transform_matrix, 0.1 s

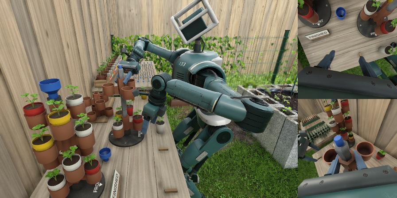R 446 122 339, 42 72 -54, 86 -51 0, 40. L 318 346 212, 24 -13 -96, -51 -86 -1, 75. Base. Camera 341 955 611, -4 -91 -41, -100 5 -2
right matrix: 0.276 0.863 0.424 0.446 0.470 -0.506 0.723 0.122 0.838 0.000 -0.545 0.339; gripper: 0.040
left matrix: 0.829 -0.507 0.235 0.318 -0.490 -0.862 -0.129 0.346 0.268 -0.008 -0.963 0.212; gripper: 0.075
base: 0.000 0.000 0.000

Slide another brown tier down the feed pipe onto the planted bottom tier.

right matrix: 0.277 0.863 0.423 0.446 0.471 -0.506 0.723 0.122 0.837 -0.001 -0.546 0.285; gripper: 0.030
left matrix: 0.829 -0.507 0.235 0.318 -0.490 -0.862 -0.130 0.346 0.268 -0.008 -0.963 0.212
